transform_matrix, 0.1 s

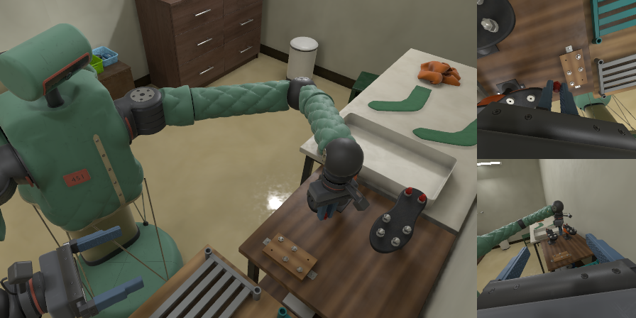R 621 -82 406, 17 98 -7, 98 -17 9, 110. L 720 399 203, 0 0 -100, -39 -92 0, 15. Camera 969 -133 928, -54 48 -70, 66 75 1
right matrix: -0.072 0.982 0.173 0.621 0.086 -0.167 0.982 -0.082 0.994 0.085 -0.072 0.406; gripper: 0.110
left matrix: 0.919 -0.394 0.002 0.720 -0.394 -0.919 -0.002 0.399 0.003 0.001 -1.000 0.203; gripper: 0.015

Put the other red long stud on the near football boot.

right matrix: -0.073 0.982 0.173 0.620 0.085 -0.167 0.982 -0.082 0.994 0.086 -0.071 0.406
left matrix: 0.996 0.092 0.002 0.710 0.092 -0.996 -0.002 0.439 0.002 0.002 -1.000 0.220; gripper: 0.006
